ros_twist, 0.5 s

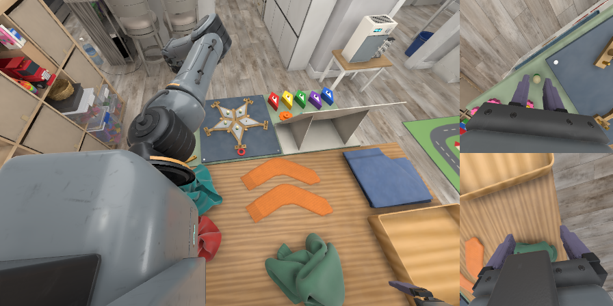R 628 -159 146, 14 2 -99, -2 -100 -2, 94. L -16 766 38, 0 0 -100, 75 -66 0, 30. Base. Head 86 63. Camera 165 63 705, 3 45 -89, 100 -7 0

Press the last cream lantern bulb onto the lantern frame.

right_twist: {linear: {x: 0.000, y: 0.000, z: 0.000}, angular: {x: 0.00, y: 0.00, z: 0.00}}
right_gripper: {position: 0.094}
left_twist: {linear: {x: 0.000, y: 0.000, z: -0.039}, angular: {x: 0.00, y: 0.00, z: 0.00}}
left_gripper: {position: 0.030}
cmd_vel: {linear: {x: 0.000, y: 0.000}, angular: {z: 0.000}}
head: {pan: 0.00, tilt: 0.00}
